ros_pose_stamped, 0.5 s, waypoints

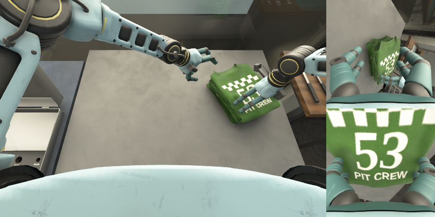R 417 -367 82, 0 0 -100, 40 -92 0, 112, tips 18 -82 121, 19 83 120, -19 82 121, -19 -83 121. L 530 -156 146, 29 -66 -69, 27 -64 72, 81, tips 19 49 131, 19 -48 132, -19 -48 131, -19 48 131. Base. Head 0 64. Camera 116 -2 633, 43 0 -90, 0 -100 0
right_pose: {position: {x: 0.4166, y: -0.3675, z: 0.0818}, orientation: {x: 0.979, y: 0.203, z: -0.001, w: 0.001}}
right_gripper: {position: 0.1117}
right_thumb: {thumb_x: 0.0185, thumb_y: -0.0824, thumb_z: 0.1206}
right_index: {index_x: 0.0186, index_y: 0.0829, index_z: 0.1205}
right_middle: {middle_x: -0.0186, middle_y: 0.0823, middle_z: 0.1207}
right_ring: {ring_x: -0.0186, ring_y: -0.0826, ring_z: 0.1207}
left_pose: {position: {x: 0.5297, y: -0.1556, z: 0.1459}, orientation: {x: 0.901, y: 0.187, z: 0.082, w: 0.383}}
left_gripper: {position: 0.0807}
left_thumb: {thumb_x: 0.0186, thumb_y: 0.0485, thumb_z: 0.1313}
left_index: {index_x: 0.0186, index_y: -0.0484, index_z: 0.1316}
left_middle: {middle_x: -0.0186, middle_y: -0.0483, middle_z: 0.1312}
left_ring: {ring_x: -0.0186, ring_y: 0.0479, ring_z: 0.1314}
base: {forward: 0.0000, left: 0.0000, turn_left: 0.000}
head: {pan: 0.001, tilt: 1.120}

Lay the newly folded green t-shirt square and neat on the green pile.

right_pose: {position: {x: 0.4167, y: -0.3669, z: 0.0724}, orientation: {x: 0.979, y: 0.204, z: -0.001, w: 0.001}}
right_thumb: {thumb_x: 0.0184, thumb_y: -0.0829, thumb_z: 0.1203}
right_index: {index_x: 0.0186, index_y: 0.0830, index_z: 0.1208}
right_middle: {middle_x: -0.0186, middle_y: 0.0830, middle_z: 0.1202}
right_ring: {ring_x: -0.0186, ring_y: -0.0827, ring_z: 0.1206}
left_pose: {position: {x: 0.5298, y: -0.1556, z: 0.1458}, orientation: {x: 0.901, y: 0.187, z: 0.082, w: 0.383}}
left_gripper: {position: 0.0813}
left_index: {index_x: 0.0186, index_y: -0.0488, index_z: 0.1315}
left_middle: {middle_x: -0.0186, middle_y: -0.0490, middle_z: 0.1312}
left_ring: {ring_x: -0.0186, ring_y: 0.0483, ring_z: 0.1314}
